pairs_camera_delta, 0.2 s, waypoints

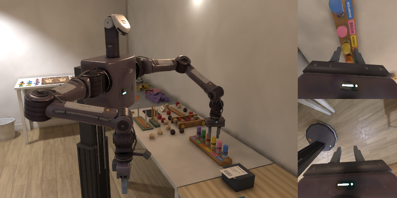R -92 340 985, 0 95 30, -1 30 -95, 40. L 402 233 1576, 0 96 29, -100 2 -9, 41. Base. Camera 809, 0 -95 -30

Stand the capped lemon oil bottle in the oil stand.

R: position x=+0 y=+0 z=+0 | L: position x=-20 y=-41 z=-17 grip=+29 | base forward=+0 left=+0 turn_left=+0.0
